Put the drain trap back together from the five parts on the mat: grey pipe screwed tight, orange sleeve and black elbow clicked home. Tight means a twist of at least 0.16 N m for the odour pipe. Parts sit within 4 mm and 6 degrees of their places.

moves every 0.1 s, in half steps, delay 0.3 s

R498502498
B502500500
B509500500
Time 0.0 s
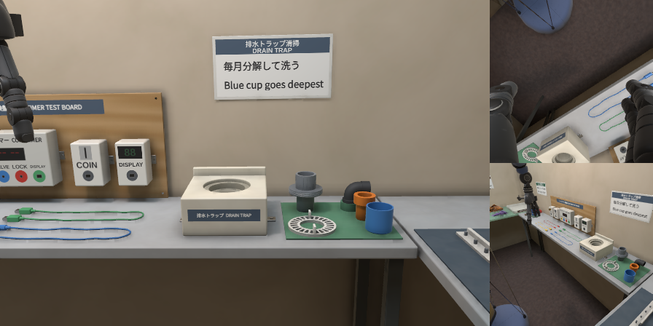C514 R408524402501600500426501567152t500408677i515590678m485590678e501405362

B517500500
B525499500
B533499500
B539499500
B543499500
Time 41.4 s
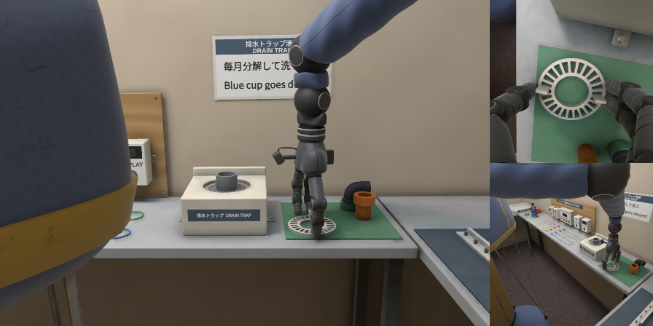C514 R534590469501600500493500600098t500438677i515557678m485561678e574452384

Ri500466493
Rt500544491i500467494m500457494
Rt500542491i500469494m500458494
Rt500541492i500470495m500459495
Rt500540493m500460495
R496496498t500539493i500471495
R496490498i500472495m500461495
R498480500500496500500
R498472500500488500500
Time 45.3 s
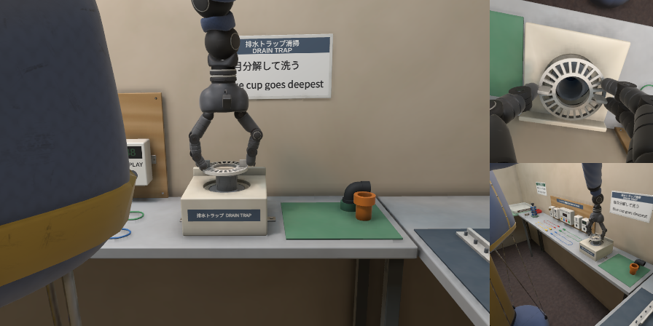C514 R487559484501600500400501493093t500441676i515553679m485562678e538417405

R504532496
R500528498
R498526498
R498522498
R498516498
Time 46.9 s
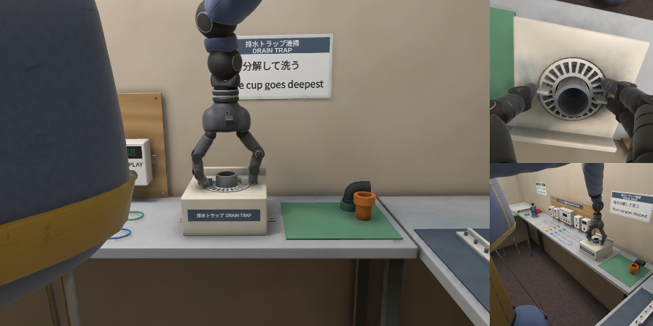C514 R488570484500600499400500493095t500440676i515553679m485563678e540429406

Rt500493500i500518499m500506500
Rt500496500i500516499m500501500
Ri500506499m500496500
R498498498i500498500
R498484498i500495500m500498500
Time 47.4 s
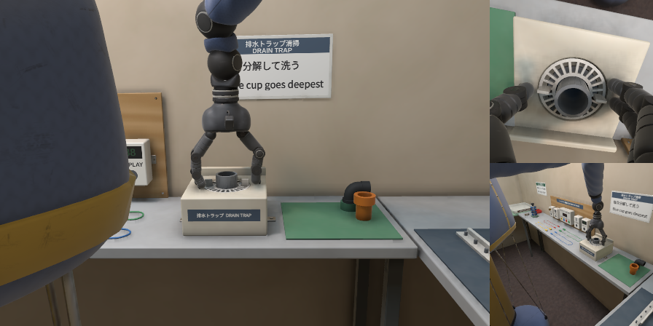C514 R488570484500600500400500494114t500432677i515566679m485571678e540429406

R500468500
R510460499500504500500
R524462495500510500500t500502500i500496500m500496500
R550470497500516500500t500510500i500488500m500488500
R574480498500516500500t500510500i500487500m500488500e538484476
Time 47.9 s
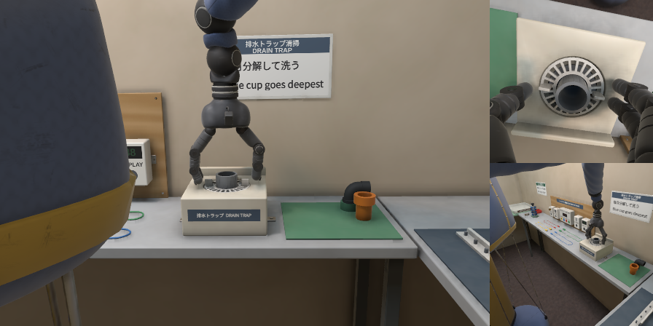C514 R488566484501600500400501494114t500431677i515568678m485568678e541427406

R594492498500516500500t500509500i500487500m500488500
R602498497500518500500t500506500i500487500m500488500
R606506495500518500500t500504500i500488500m500488500
R604510495500516500500t500505500i500490500m500489500
R604512495500516498500t500507500i500495500m500495500e539510474
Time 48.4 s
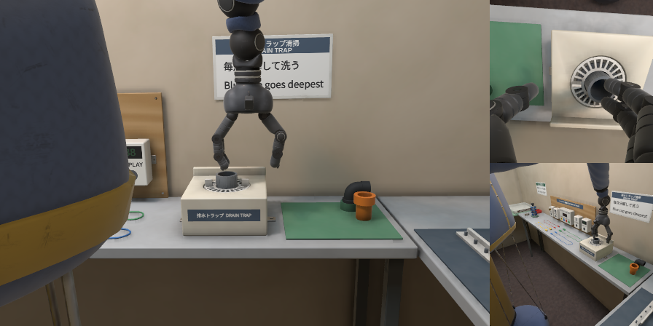C514 R503559484501600500400501506093t500441677i515556678m485556678e550422400

R604514497500516498500t500510500i500497500m500496500e534508476
R602516499500516498500t500504500i500496500m500496500
R604518497500518498500t500517498i500484498m500484498
R602520497500518500500t500505500i500499500m500499500
R600524495500518500500t500516497i500491498m500491498
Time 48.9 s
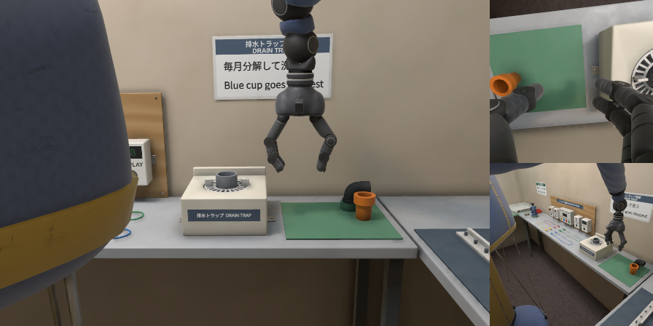C514 R532562482500600500402500522071t500450677i515544678m485544678e563424391

R590524496500516498500t500496501i500508501m500508501e519526488
R580522497502516498500t500496501e513524493
R556520500502516498500m500507501e510524495
R536520498500516498500e504524500
R516510498500510498500i500501500
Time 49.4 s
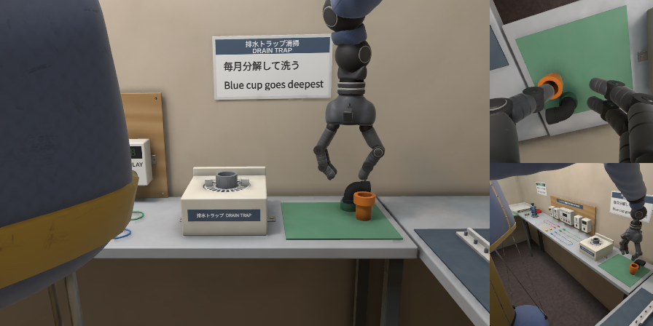C514 R560567481500600499407500538048t500464675i515535677m485535677e572431385

hold
R498500498
hold
hold
hold
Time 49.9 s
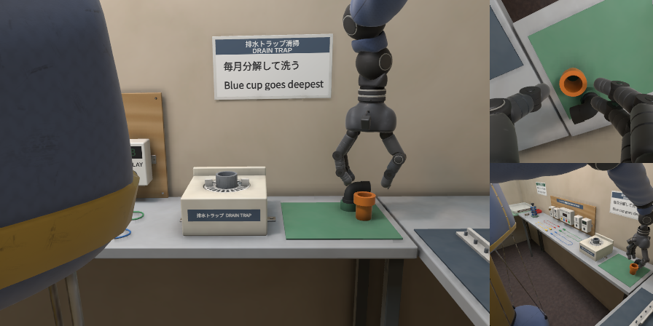C514 R569571481500600500412501547062t500457677i515542678m485542678e574434384

hold
R496500498
hold
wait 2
R496512502
R494526505
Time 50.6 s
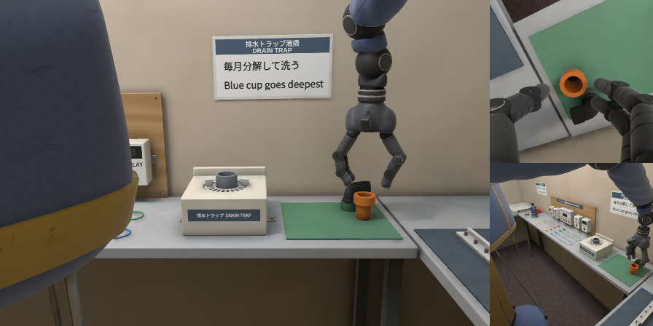C514 R569571481501600500412501547062t500457677i515542678m485542678e574434384

R494538503
R496540500
R498534500
R496524500
R496516498
R496510498
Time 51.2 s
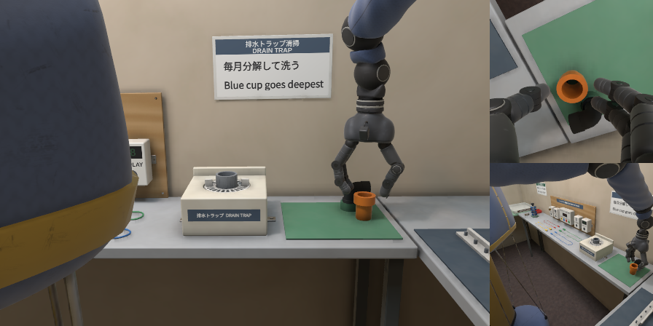C514 R569578482501600499412501547062t500457677i515542678m485542678e573439385

hold
hold
Rt500505500i500496500m500496500
Rt500512500i500488500m500488500
Rt500512500
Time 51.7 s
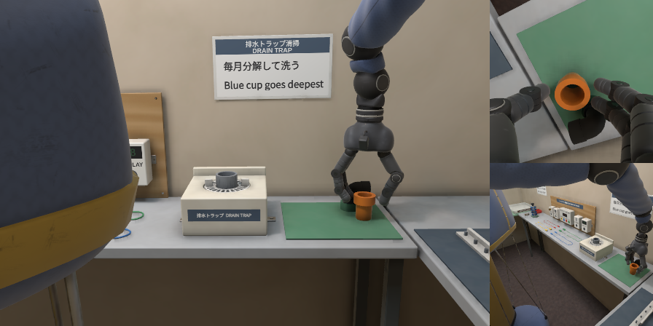C514 R569582482501600500412501547062t500457677i515542678m485542678e573442386

Rt500501500i500498500m500498500
Rt500511497i500492498m500492498
Rt500527490i500481494m500481494
Rt500542481i500468489m500468489
Rt500541480i500467488m500467488
Rt500538481i500467487m500466487
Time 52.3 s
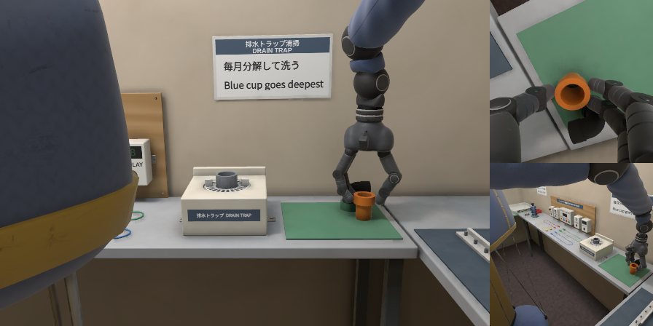C514 R569582482501600500412501547044t500466677i515533678m485533678e573442386

Rt500533485i500470489m500469489
Rt500527489i500475491m500474491
Rt500521492i500480494m500481494
Rt500516495i500486496m500486496
R498498500500502500500t500511497i500490498m500490497
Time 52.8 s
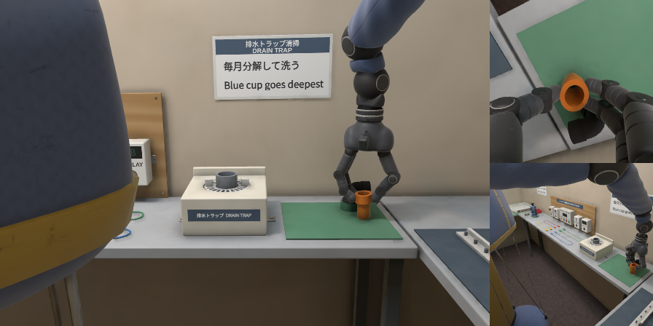C514 R569582482501600500412501547028t500476674i515527676m485527677e573442386

R496486500500506500500t500507498i500493498m500493498
R492474499500512500500t500506499i500495499m500495499
R476466499500516500500t500504499i500497499m500497499
R456466501500516500500t500504499i500497499e492478505
R434462503500514500500t500503499i500498499m500497499e485478512
